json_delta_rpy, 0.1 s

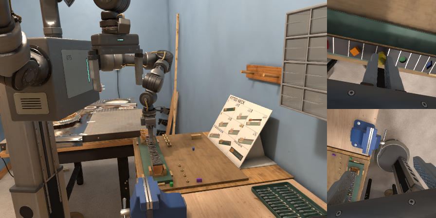R 382 -280 1343, 0 0 -100, -70 -72 0, 110. L 355 224 996, 0 0 -100, 29 -96 0, 13. Base. Camera 577 -877 1417, -13 96 -23, 99 13 -4

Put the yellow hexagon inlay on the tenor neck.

{"left": {"position": {"x": 0.1, "y": -0.2, "z": -3.0}, "grip": 0.00}}
